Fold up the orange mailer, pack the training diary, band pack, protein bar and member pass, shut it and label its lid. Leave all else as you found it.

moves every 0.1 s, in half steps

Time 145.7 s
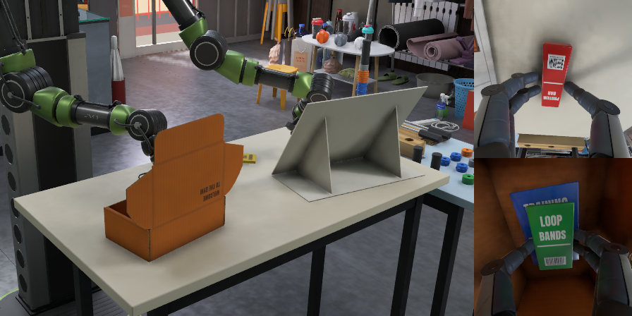C522 R465680590500600500426500567055t500465645i512537646m488536646e372615634 L562683719514599510437501578034t500524644i512471645m488475645e483604709

Rt500510499i500492499m500491499 Lt500500502i500502501m500501501
Rt500503500i500497500m500497500 Lt500503502i500508501m500498501
Rt500499500i500501500m500501500 Lt500498500i500500501m500502500
Rt500498500i500502500m500502500 Lt500492498i500505499m500506499
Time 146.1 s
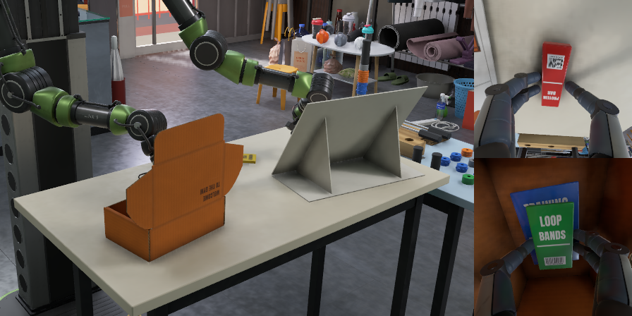C522 R465680590500600500426500567057t500463645i512537646m488537646e372615634 L562683719514598510437501578038t500528646i512473646m488473647e483604709

Rt500497500i500504500m500503500 Lt500487496i500508498m500510498
Rt500496500i500505500m500504500 Lt500488496i500510498m500510497
Rt500494500i500506500m500505500 Lt500490497i500509499m500511497
Rt500494500i500506500
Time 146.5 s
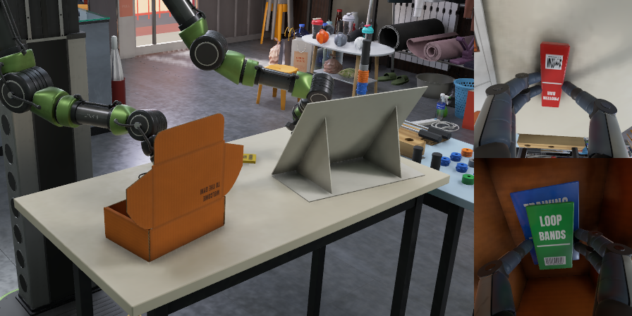C522 R465680590500600500425500567067t500458645i512542646m488542646e372615634 L562683719514599511437500578030t500522644i512475646m488476646e483604709

Rm500504500
Rt500499500i500501500
Ri500498501m500503501
hold
R498496501i500498500
R498480501m500498500
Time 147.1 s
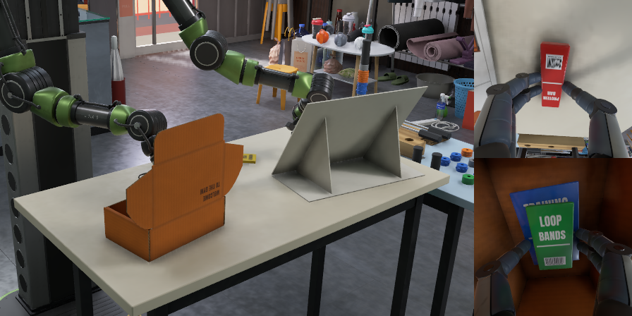C522 R465680590500600500426500567072t500456645i512543647m488545647e372615634 L562683719514599510437501578029t500522644i512475646m488476646e483604709

R498458501m500497500
R498432501 L494496501
R498412501 L494486501
R498402501 L495456502
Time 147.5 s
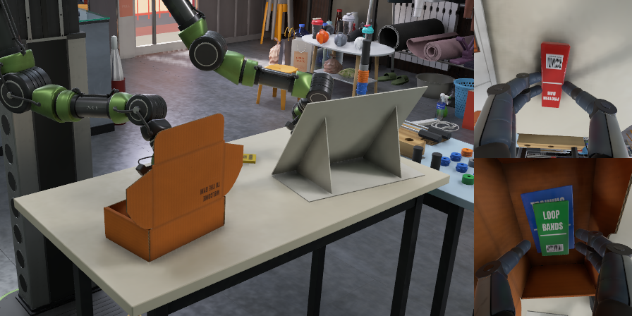C522 R465669590500600500425500567070t500456645i512542646m488543647e371615635 L562682719513599511437500577029t500522644i512476646m488476646e482604709

R495396502 L494428496500504500500t500494499i500505499m500507498
R478390505501504502500 L472422477502528504500
R461382507501508502500 L446430454502556510500m500508498
R455378494500510500500 L415442429504576514500t500491497i500506498m500509498
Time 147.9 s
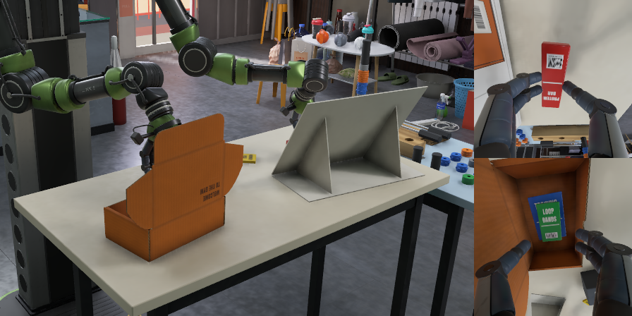C522 R463652591500600500427500568070t500456645i512542646m488543647e371615635 L558672716513599509448499585030t500523645i512476646m488476646e475608708

R459374477500512500500 L397444413504582514500t500490497i500507498
R468374458500512500500 L385448401504582514500t500489497m500510498
R475376445501514502500 L383452397503580512500i500508498m500511497
R484380435501514502500 L382456395501578513500
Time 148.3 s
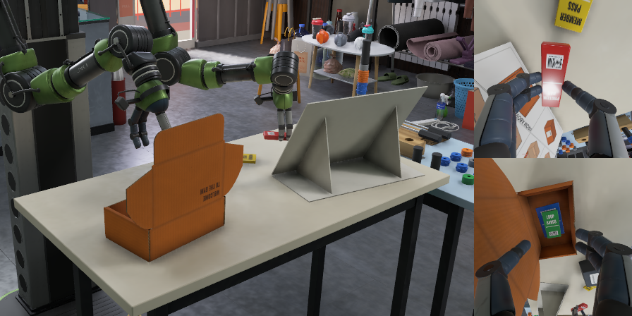C522 R457628584501600500433500574070t500456645i512542646m488543647e375614631 L538662698509599506499494600029t500522645i512476646m488477646e455616707

R489384428501514502500 L382458395499576512500
R496390418500516500500 L381458394498574510500
R505400410500516500500 L382460391498574510500
R522432402500516500500 L382462389497574508500
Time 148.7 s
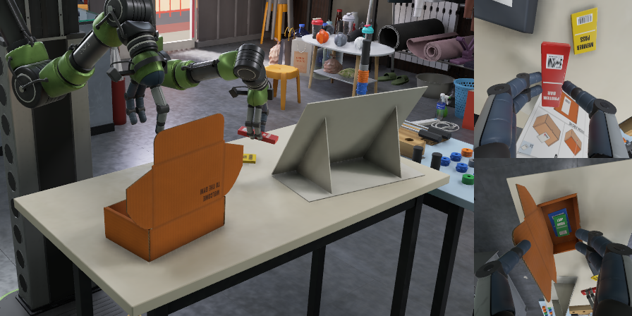C522 R457612572501600501439500579070t500456645i512542646m488543647e385607621 L521655681505600503537495593029t500522645i512476646m488477646e440619709

R534466401500514500500 L383464388495574509500
R529490429500510500500 L385466387495574509500
R517498464 L386468385495574509500
L388470384494574507500
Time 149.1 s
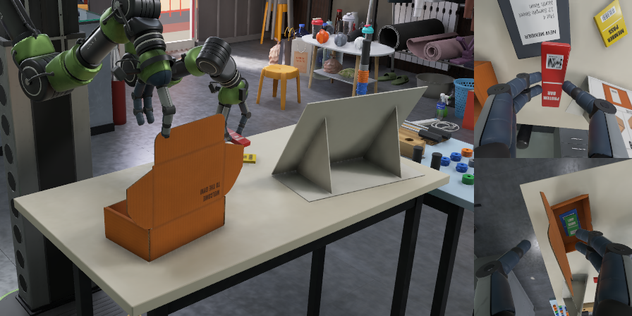C522 R462608558500600501444499583070t500456645i512542646m488543647e393600613 L500649659501600500576499565029t500522645i512476646m488477646e434619712

R498498501 L387474382492574506500
L389476381492574506500
L392480378492576506500
L396484372489576505500
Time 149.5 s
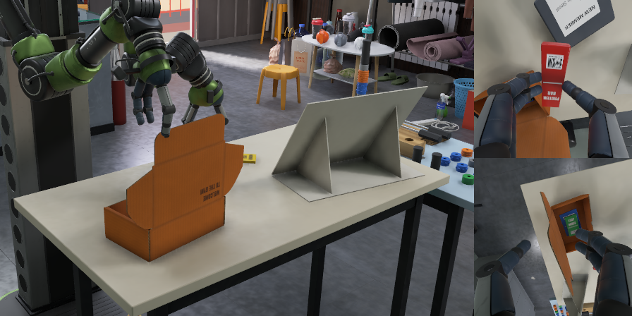C522 R462608558500600501444500583070t500456645i512542646m488543647e393600613 L482645639498600496596503526029t500522645i512476646m488477646e433619711

L400490367489578505500
L406498365488580503500
L413506362488582503500
L427520358486584502500
